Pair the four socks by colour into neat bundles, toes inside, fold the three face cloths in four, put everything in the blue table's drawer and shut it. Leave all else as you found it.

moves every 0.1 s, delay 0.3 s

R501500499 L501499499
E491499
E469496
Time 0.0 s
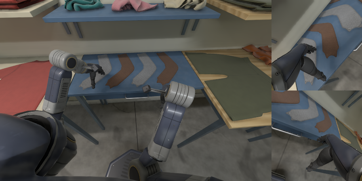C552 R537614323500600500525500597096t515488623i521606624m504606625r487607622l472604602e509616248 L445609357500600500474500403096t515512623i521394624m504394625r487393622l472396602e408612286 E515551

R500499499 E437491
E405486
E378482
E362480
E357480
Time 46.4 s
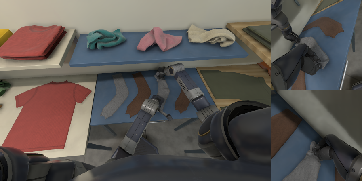C558 R550663381500600501473499596000t513542624i522549625m502551625r488547622l473549609e587617284 L539664318503600504441505420000t515472623i521457623m505459623r487453622l473451609e480626231 E490558

hold
L500504500m500506496
L500504500
L500504501
hold
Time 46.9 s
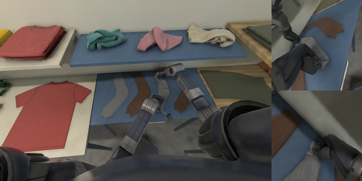C558 R550663381500600501473499596000t513542624i522549625m502551625r488547622l473549609e587617284 L539664318503600504441505420000t516471623i521456623m505458623r487453622l473451609e481626231 E490558

L500504501
hold
L500504501
hold
L500504500
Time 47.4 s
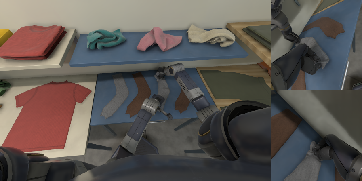C558 R550663381500600501473499596000t513542624i522549625m502551625r488547622l473549609e587617284 L540664319503600504441505420000t516471623i521456623m504458623r487453622l473451609e481625231 E490558

L500504501
L500503501
L500504501
L500504500
hold
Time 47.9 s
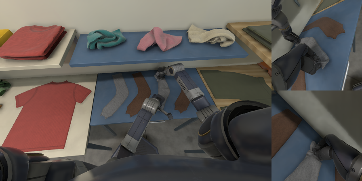C558 R550663381500600501473499596000t513542624i522549625m502551625r488547622l473549609e587617284 L540664319503600504441505420000t516471623i521456623m504458623r487453622l473451609e482625232 E490558

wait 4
L500503499
hold
hold
hold
R500498499501500500500 L499501499
R500495499502500500500 L499497500500499500500
R500489499505500501500 L499490500
R499482498507500502500m503488494 L500483499
R499478497509500502500 L499478498
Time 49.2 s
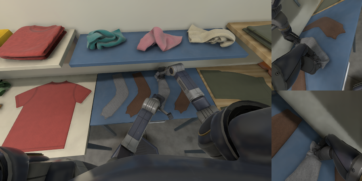C558 R550663381500600501472499596000t513543623i522549625m502551625r488547622l473549609e587617283 L540664319503600504441505420000t516470623i521456624m504458623r487453622l473451609e482625231 E490558

R498477497510500503500 L498476498500500500500
R497478497511500503500 L496477499
R496478498511500503500 L495477499
R494479497511500503500 L493477499e504497503
R492479497512500503500 L492478499e504498504
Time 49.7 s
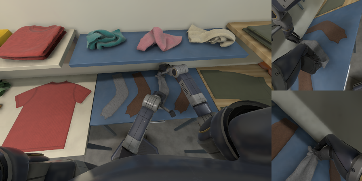C558 R549654381496599515473485595000t513544623i522548625m505552626r488547622l473549609e587620277 L540655319503600504441505419000t516470623i521455624m504458623r487453622l473451609e485623231 E490558

R491479496512500504500 L491479498e505497503
R490480496512500504500 L490479498e505497502
R490482497512500503500 L490482498
R491485497510500503500 L491485498
R493490498507500502500e495503492 L493489499
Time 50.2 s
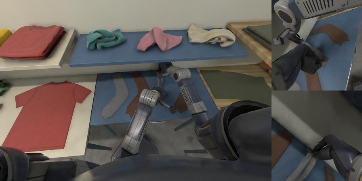C558 R545641380489592538475460588000t513544623i522548625m505552626r488547622l473549609e582625268 L536642319503600504441505419000t516470623i521455624m504458623r487453622l473451609e488621232 E490558

R495494498505500501500 L495493499
hold
hold
hold
hold
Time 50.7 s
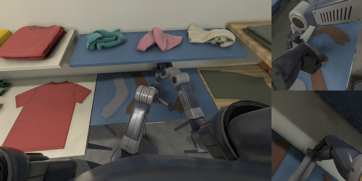C558 R542635380486585551477447582000t514544623i522549625m505553626r488547622l473549609e578628262 L532636319503600504441505419000t516470623i521455624m504458623r487453622l473451609e490620232 E490558

hold
R495499499 L495499499
R490499498 L491499498
R483499498 L483499498
R477499497 L476498497
R471499497 L471498497
R468499497 L469499496e486509501
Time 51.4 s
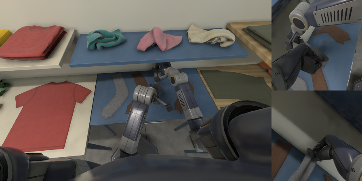C558 R539635380486585551477447582000t514544623i522549625m505553626r488547622l473549609e576628262 L529636319503600504441505419000t516470623i521455624m504458623r487453622l473451609e489621232 E490558

R467499496 L468499497e485509502
R468498496 L468499497e486507502
R469498497501500501500 L469499497e487506502
R469500497 L469499497e487506502
R469500497 L469499496e487506502
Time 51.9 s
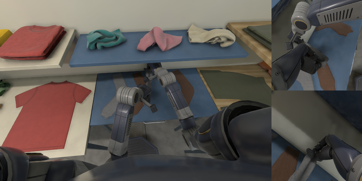C558 R523635379486585551477447582000t514544623i522549625m505553626r488547622l473549609e570630265 L513635318503600504441505419000t516470623i521455624m504458623r487453622l473451609e482625232 E490558

R469499497 L469500496e488505502
R470499496 L470500497e489504502
R471499497 L471500497e489504503
R471499497 L471500497e489504503
R471500497499500500500 L471501497e489504503
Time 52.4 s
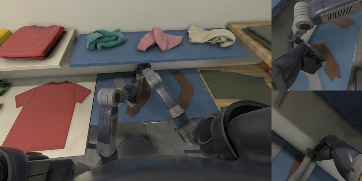C558 R507635378485585551477447581000t514544623i522549625m505553626r488547622l473549609e565630270 L498635316503600504441505419000t516470623i521455624m504458623r487453622l473451609e474629232 E490558

R471505497497500499500 L472506497e483504499
R473510498494500498500 L473511497e475506495
R478511499493499498500 L478512497e471506494
R483510499494499498500 L483512497e467505494
R485510498494500498500 L485511498e446504495
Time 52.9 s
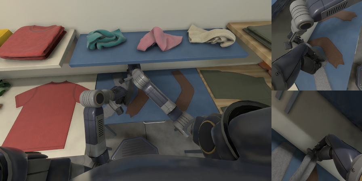C558 R490637376486587548477450583000t514544623i522549625m505553626r488547622l473549609e561628279 L481637315503600504441505419000t516470623i521455624m504458623r487453622l473451609e466631233 E490558

R483511498493500498500 L483512499e424498497
R478514499491500498500 L479516498
R476518499489500497500 L476519496
R477519499488500497500 L477520496e457486486
R481517499488500497500 L482519497500500500500e461485489
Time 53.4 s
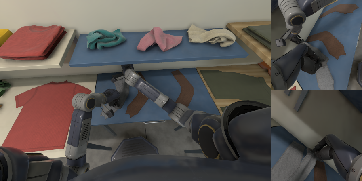C558 R480644376490593536475463589000t514544623i522549625m505553626r488547622l473549609e557624290 L470643315502600504441504419000t516470623i521455624m504458623r487453622l473451609e439633230 E490558

R485515500490500497500 L485518498e467485493
R489512500493500498500 L489514498e475487495
R494509499495500499500 L494509498e483490498
R497504499497500499500 L497504499e491495500
L500501499e497498501
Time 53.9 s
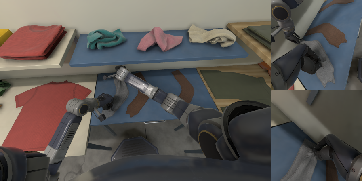C558 R469654375495599516473484595000t513544623i522549625m505553626r488547622l473549609e547617301 L460654314503600503441504419000t516470623i521455624m504458623r487453622l473451609e415625224 E490558

hold
hold
hold
hold
hold
R502500499 L502499499
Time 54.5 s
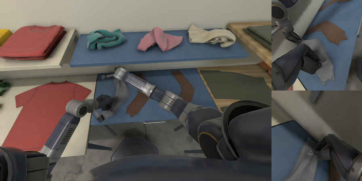C558 R468656375497599512473488595000t513545623i522549625m505553626r488547622l473549609e545615302 L459656314503600503441504419000t516470623i521455624m504458623r487453622l473451609e410622223 E490558

hold
R502499500
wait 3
R498504499498500500500 L499504499
R496508500495500499500 L497508498
R496509501495500498500 L495509497
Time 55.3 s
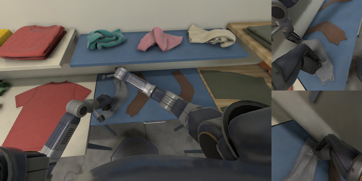C558 R468656375497599512473488595000t513545623i522549625m505553626r488547622l473549609e545615302 L459656314503600504441504419000t516470623i521455624m504458623r487453622l473451609e410622223 E490558

R496509501495500499500 L495510497e490494498
R496509500495500499500 L496510498e487492500
R496508500495500499500 L496508498e489493501
R498505500 L498505498e494496501
L500501499e498499501
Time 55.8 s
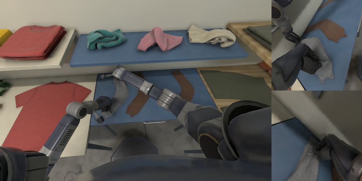C558 R467660375498600504473495596000t513545623i522549625m505553626r488547622l473549609e541612304 L457660313503600503441504419000t516470623i521455624m504458623r487453622l473451609e407620221 E490558

Le500500501
hold
Rt507533481i496479489m500487493 Lt504466486i497517491m501505497
R501501500t505520490i498490495m499495496r499507501l498507501 Lt502477492i499505497m500494501r499491501l497492502
Rt503495499i500510500m499511498r499521502l497517502 L500500498t500501500i500481503m499477503r498476502l496478502
R501501501t502475502i500526501m500525501r499530501l499524501 Lt499521502i500466502m500462502r499470501l498470501
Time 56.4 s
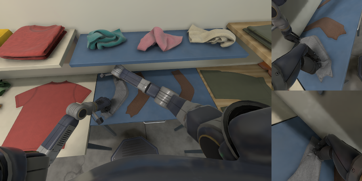C558 R465662376499600500473500596000t513545623i522549625m505553627r488547622l473549609e538611306 L456662313503600504441504419000t516470623i521455624m504458623r487453622l473451609e404618221 E490558

R501501501t503469502i500526500m501521500r500519499l501523499 L500499498t500528502i500464500m500466501r500472499l502472498
R500500501t502469501i499521499m501515500r501508498 L500499498t500522501i500476499m501481500r502485498
R500499501t500485499i499508499r501504498l502507499 L500499498t500508499m500492499r501491498l503491498
R501499501t500498500i499502500m500504499 L500500498i500498500l501497499
R501499501 L500500498t500499500r500498500
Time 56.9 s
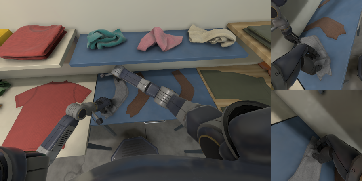C558 R465663376500600500473500596029t515527624i522570626m504572626r486573623l471572611e538610306 L455662312503600504441504419044t515483625i521425627m504423626r486424623l470422611e404618221 E490558

R501499502500499499500t500504501m499500500 L500500498e496497502
Rt500506500i500499500m500499500r500496500l500496500 L500499498e493494503
R500500501500500500500t500510499i500496500m500497500r500495500l500495500 L500499498e492494504
R500500501t500512498i500494499m500496500 Le492494504
Rt500507499r500497500l500497500 L500500498
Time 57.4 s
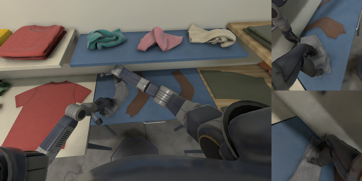C558 R465663377500600500472500596047t516515624i521577625m504579625r487577621l473579610e537609307 L455662312503600503441504419061t515491624i521415626m504415625r487415622l472414609e403617220 E490558

R500499501t500502500m500497500r500496500l500497500
Ri500499500m500498500l500496500 L500499498
R501499501t500498500r500497500 L500499498
R501500501t500498500m500499500 L500499498500501501500
R500500501r500498500l500499500 L500500498
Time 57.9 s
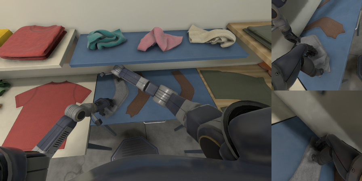C558 R465663378500600500472500596031t516526623i521571624m504574625r487571621l473573610e537609307 L454663311503600503441504419060t515490624i521415626m504415625r487415622l472413609e400615221 E490558

R500499501i500501501 L500500498500500500500
R501499501t500499501
hold
R501499500l500499499 L501499499
Ri500499500m500499501r500499500
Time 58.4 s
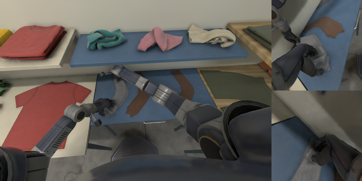C558 R464663379500600500472500596033t515524624i521571625m504572625r487567621l473570610e536608307 L454663310502600503441504420060t515490624i521415626m504415625r487415622l472413609e399614220 E490558

Rl500499500
Rt500501500m500499500l500499500
Ri500499500m500499500r500499500
R501499499l500499500
R501496498501500500500m500499500l500499500
R502492498502500501500t500501500i500499500
R502487496503500501500r500499500l500499500
R503483494504500501500t500497500i500503500m500503500r500508500l500508500
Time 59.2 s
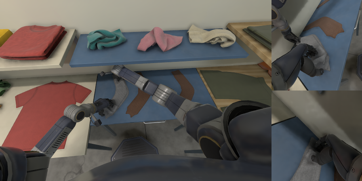C558 R464663380500600500472500596032t515524624i521571626m504571625r488566621l473568609e536608308 L454662310502600503441504420060t515490624i521415626m504415625r487415622l472413609e399614220 E490558

R507483493505500502500t499493500i500507500m500507500r500512500l500512500
R512484492506500502500m500506500l500511500
R517487491507500502500e521512491
R519489491507500502500t500498500
R516493492504500501500
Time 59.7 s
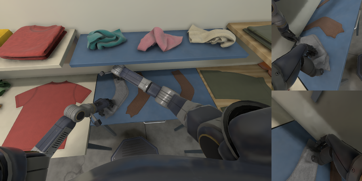C558 R466656378498600506472493596036t515521625i521573626m504573625r487572621l472574609e541611306 L454662310502600503441504420060t515490624i521415626m504415625r487415622l472413609e399614220 E490558

R511496495502500501500
R506498498 L500500499
R502500498501500500500
R500499499
hold
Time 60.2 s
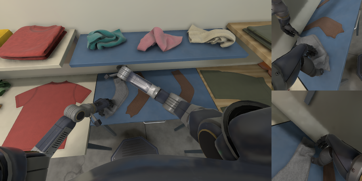C558 R473651375495599516473483595044t515517625i521577626m504577625r487577621l472579609e550617300 L454662310502600503441504420060t515490624i521415626m504415625r487415622l472413609e399614221 E490558

hold
hold
R507499498 Lt500503500i500497500m500497500r500497500l501499501
R514499498
R525499496500501500500 Lm500498500
R534499495 Ll500498500
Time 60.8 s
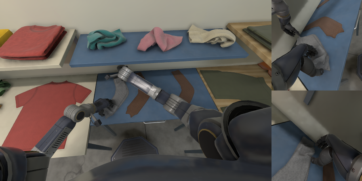C558 R474651374495598517473482595044t515517625i521577626m504577625r487577621l472579609e550618299 L454663310502600503441504420060t515490624i521415626m504415625r487415622l472413609e399614220 E490558

R543499494 L502499500501500500500
R549499493e525514472
R551499493501501500500e522513469
R551499493e516511467 L501499500
R550499493e511510467 L501499500501500499500
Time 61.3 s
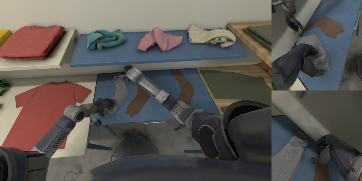C558 R489651373495598517474482595045t515517625i521577626m504577625r487577621l472579609e559623291 L454663310502600504441505420066t515493624i521413626m504413625r487412622l473412609e399614220 E490558

R550499493500501500500e507509469
R550499493
R551499493 L501499500
R551499493500501500500
R549499493501501500500
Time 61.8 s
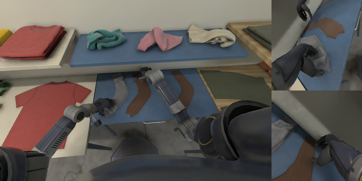C558 R514650369495598519475481595045t515517625i521577626m504577625r487577621l472579609e567630272 L454662311503600505441506420066t515493624i521413626m504413625r487412622l473412610e399614220 E490558

R545500494 L501499500501500499500
R539499495
R527499496
R516499497
R508500498
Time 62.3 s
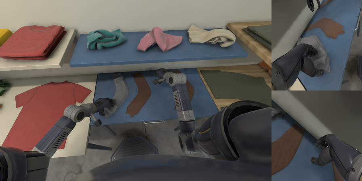C558 R544650366494598520476479595045t515517625i521577626m504577625r487577621l472579609e565632259 L454662311504600505441507420066t515493624i521413626m504413625r487412622l473412610e399614220 E490558

hold
hold
hold
hold
L500501499
L500502499
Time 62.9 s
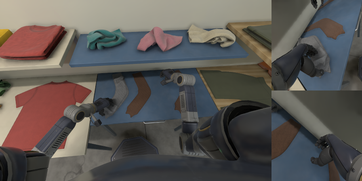C558 R552650365495598520476479595045t515517625i521577626m504577625r487577621l472579609e565632258 L454662311504600506441507420066t515493624i521413626m504413625r487412622l473412610e399614220 E490558

L500502499
L500502499500499500500
hold
L500500499
hold
hold
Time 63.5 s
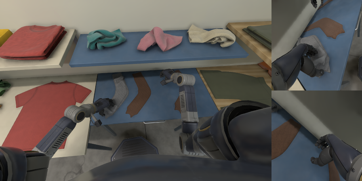C558 R552650365495598520476480595045t515517625i521577626m504577625r487577621l472579609e565632258 L454663311504600506441507419066t515493624i521412626m504413625r487412622l473412610e399614220 E490558

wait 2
L500501499
L500502499
L500502500
L500503500
L500503499
L500503499
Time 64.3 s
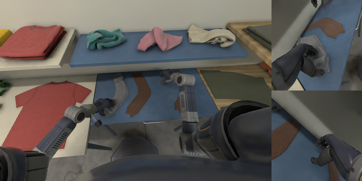C558 R552650365495598520476480595045t515517625i521577626m504577625r487577621l472579609e565632258 L454663311504600506442507419066t515493624i521412626m504413625r487412622l473412610e399614220 E490558

hold
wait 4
Lt500495500i500504500m500505500r500505500l499502500
L501503500l499502500
L502503501t500494500i500504500m500505500r500505500l499501499
L502503502501500500500i500504500m500505500r500505500l499498499
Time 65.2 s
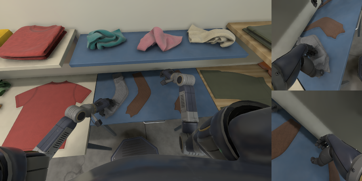C558 R552650365495598520476480595045t515517625i521577626m504577625r487577621l472579609e564632258 L454664311504600505442506419066t515494624i521412626m504413625r487412622l473412610e399614220 E490558

L502503502i500504500m500505500r500505500l499497498
L502502502t500499500i500505500m500505500r500505500l499495498
L502502502i500505500m500505500r500505500l499492498
L502502502i500505500m500505500r500505500
L502502501i500505499m500505500r500505500
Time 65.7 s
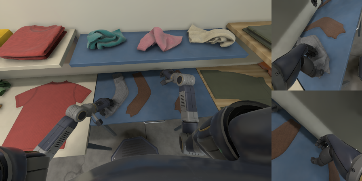C558 R552650365495598520476480595045t515517625i521577626m504577625r487577621l472579609e565632259 L455664312503600505442506419059t515493624i521418626m504420625r487420622l473418611e400615221 E490558

L502502501i500506499m500505500r500505500
L502502501i500505500m500505500r500505500
L502502502m500505500r500505500
L502502502i500504500m500505500r500506500
Li500505500m500505500r500506500
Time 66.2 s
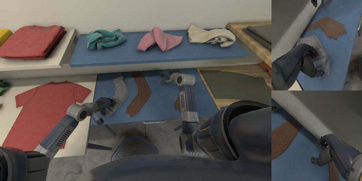C558 R552650365495598520476480595045t515517625i521577626m504577625r487577621l472579609e565632258 L456664313503600506442507419054t515495624i521425625m504427625r487428622l472410609e400616222 E490558

L501502501i500505500m500505500r500506500
L502502502i500504500m500505500r500506500
L502503502i500505500m500505500r500506500
L502503501i500505500m500505500r500506500
L501502501i500504500m500505500r500506500
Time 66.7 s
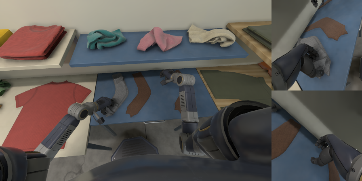C558 R552650365495598520476480595045t515517625i521577626m504577625r487577621l472579609e565632258 L456664314504600506442507419047t515495624i521432625m504434625r487436622l472410609e401617223 E490558

L501502501i500505500m500505500r500506500
L502503501i500505500m500505500r500506500
L501503501i500505500m500505500r500506500
L501503500i500505500m500505500r500506499
Li500505500m500505500l501500500
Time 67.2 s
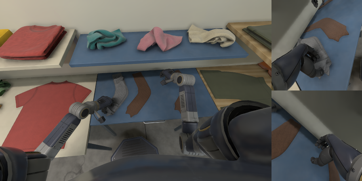C558 R552650365495598520476480595045t515517625i521577626m504577625r487577621l472579609e564632258 L457664316504600506442507419040t515494624i521439625m504441625r487445622l472410609e402618225 E490558

L500503499i500505500m500505500
Li500506500m500505500r500501500
Li500506499m500505500
L499503498i500506498m500504500
Lt501484500i499505498m500502499
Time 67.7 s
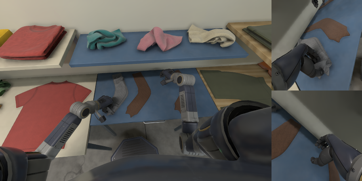C558 R552650365495598520476480595045t515517625i521577626m504577625r487577621l472579609e564632258 L458663317504600506442507419032t515493624i521446626m504448625r487453621l472410609e402618225 E490558

Lt502470496i499510496m501504497l500501500
Lt503457489i498517492m501508495
Lt504461486i498519490m501510495l500502501
Ll500503501
Lt504467487m501507497
